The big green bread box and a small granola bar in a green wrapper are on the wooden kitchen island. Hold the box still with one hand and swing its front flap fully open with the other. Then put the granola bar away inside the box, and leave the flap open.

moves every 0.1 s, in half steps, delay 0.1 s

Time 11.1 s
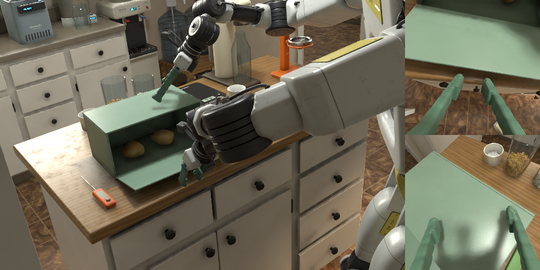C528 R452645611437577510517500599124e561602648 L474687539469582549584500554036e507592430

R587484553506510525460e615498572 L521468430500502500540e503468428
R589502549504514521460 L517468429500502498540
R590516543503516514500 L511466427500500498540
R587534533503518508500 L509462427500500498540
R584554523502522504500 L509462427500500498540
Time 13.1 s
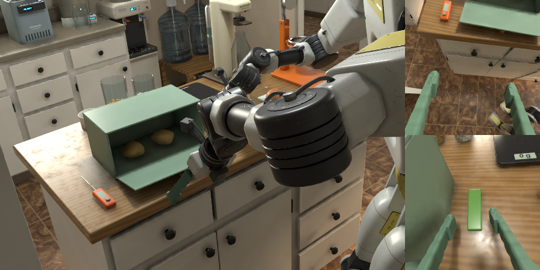C528 R491681626451572549571500571064e593633643 L481659484469582548584501554124e524570378

R484528518
R484536520
R489538513
R496532504
R500522500
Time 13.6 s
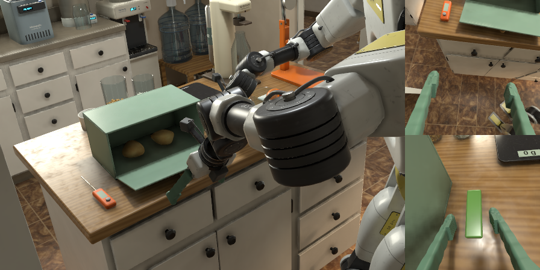C528 R488686629451572550571500570064e588626648 L481659485469582548584501554124e523570378

R502512500
hold
hold
R500500500500500500464
hold
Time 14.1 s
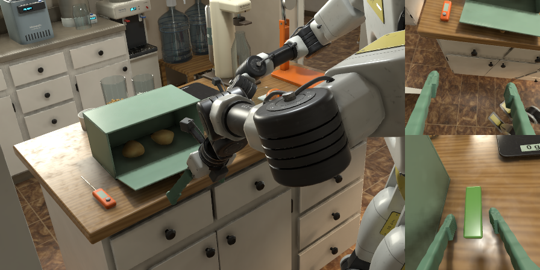C528 R488690630451572549571500570064e587624649 L481659485469582548584501554124e524570378

hold
hold
hold
hold
hold
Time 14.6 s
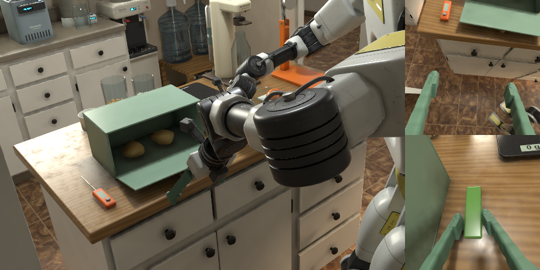C528 R488690630451572549571500570034e587624649 L481659485469582548584501554124e523570378

R498482496
R497456492
R496434481
R495426471
R496446478
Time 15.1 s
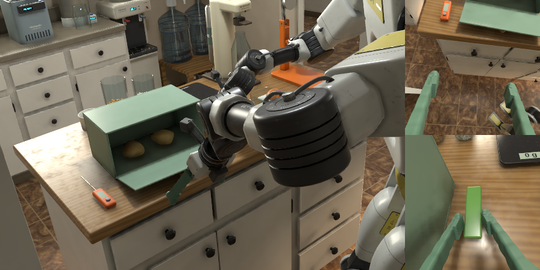C528 R487682628451572548571501571033e590631644 L481659485469582548584500554124e524570378

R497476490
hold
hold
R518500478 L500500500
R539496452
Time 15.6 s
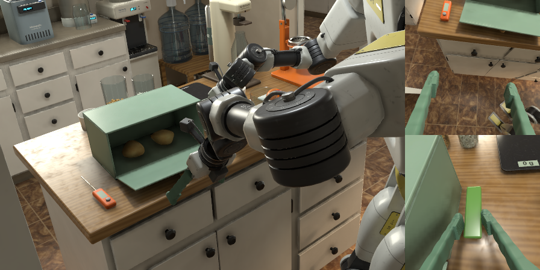C528 R487675625451572549571500570033e591636638 L481659485469582548584500554124e523570378

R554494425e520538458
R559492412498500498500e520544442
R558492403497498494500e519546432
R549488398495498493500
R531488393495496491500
